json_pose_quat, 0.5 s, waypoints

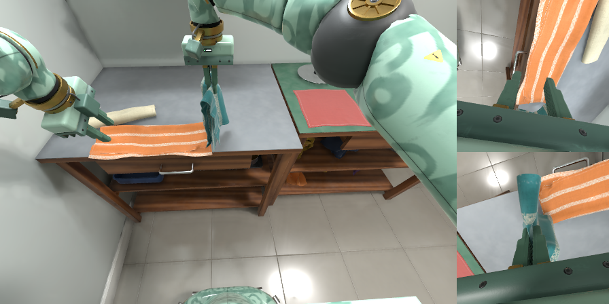R 618 17 995, -1 0 -100, 5 100 0, 3. L 515 283 956, 30 -10 -95, 95 2 30, 36. Base. Head -3 52. Camera 181 -4 1273, 61 -3 -79, -5 -100 0
{"right": {"position": [0.618, 0.017, 0.995], "rotation": [0.003, -0.025, -1.000, 0.002], "gripper": 0.003}, "left": {"position": [0.515, 0.283, 0.956], "rotation": [0.142, 0.698, 0.698, 0.073], "gripper": 0.036}, "base": [0.000, 0.000, 0.000], "head": [-0.053, 0.908]}

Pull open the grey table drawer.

{"right": {"position": [0.617, 0.016, 0.996], "rotation": [0.002, -0.025, -1.000, 0.001], "gripper": 0.000}, "left": {"position": [0.516, 0.283, 0.956], "rotation": [0.143, 0.697, 0.698, 0.075]}, "head": [-0.041, 0.906]}
